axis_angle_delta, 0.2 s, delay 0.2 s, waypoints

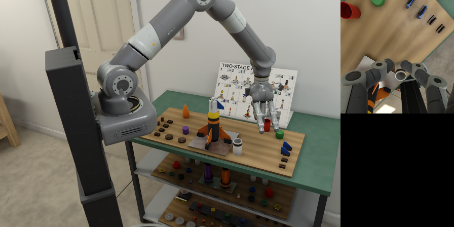R 649 18 179, -2 -2 -100, -26 -97 2, 12, tips 0 -19 175, 30 124 157, 0 17 178, -30 124 157. Base. Camera -65 -970 912, 26 83 -50, 94 -34 -9

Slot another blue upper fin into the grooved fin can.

position: 5.8 -7.4 -7.0; rotation: 0.02 -0.03 -1.00 25.1; gripper: 1.3; thumb: 0.0 0.0 0.0; index: 0.0 0.0 0.0; middle: 0.0 0.0 0.0; ring: 0.0 0.0 0.0
base: 0.0 0.0 0.0
